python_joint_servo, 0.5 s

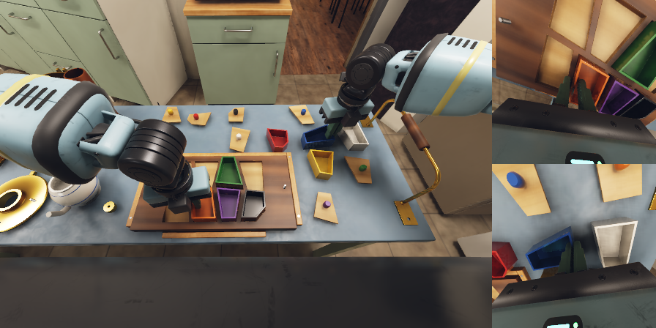R joints 124 40 -105 86 92 -76 36, 583 -255 768, -1 0 -100, 15 -99 -1, 3. L joints 131 35 -111 133 83 -74 109, 360 125 782, 1 0 -100, 20 -98 0, 16. Torso joints 319. Base. Head 0 58. Camera 210 0 1204, 52 0 -85, 0 -100 0
right.servo_j([2.165, 0.704, -1.830, 1.494, 1.613, -1.327, 0.628])
right.gripper.move(0.003)
left.servo_j([2.285, 0.609, -1.942, 2.313, 1.451, -1.283, 1.899])
left.gripper.move(0.016)
torso.move(0.319)
base.move(0.000, 0.000, 0.000)
head.move(-0.001, 1.021)

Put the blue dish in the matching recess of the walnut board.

right.servo_j([2.255, 0.679, -1.764, 1.583, 1.661, -1.447, 0.388])
right.gripper.move(0.000)
left.servo_j([2.371, 0.648, -1.864, 2.294, 1.596, -1.345, 1.490])
left.gripper.move(0.023)
head.move(-0.002, 1.020)
